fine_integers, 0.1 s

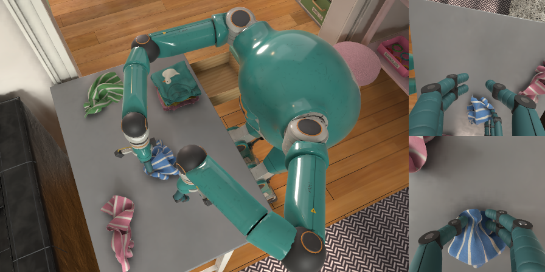R 531 44 737, 0 6 -100, 8 -100 -6, 30, tips 0 -24 146, 12 23 147, -12 23 147. L 426 231 840, -1 -1 -100, 98 20 -1, 30, tips 0 24 145, 12 -23 147, -12 -23 147. Base. Camera 516 537 1740, -18 -46 -87, -94 33 2
53137,4438,73720,-30759,-1189,-30,3010,0,-2443,14555,1151,2287,14686,-1152,2268,14664,42564,23094,84031,-19891,-24275,180,2975,0,2428,14498,1151,-2259,14657,-1152,-2257,14662,0,0,0

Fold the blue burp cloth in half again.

53137,4429,74320,-30846,-1192,-14,3073,0,-2430,14579,1152,2301,14681,-1152,2376,14669,42532,23066,84022,-19892,-24274,180,3017,0,2451,14505,1151,-2335,14641,-1152,-2340,14666,-4,1,0
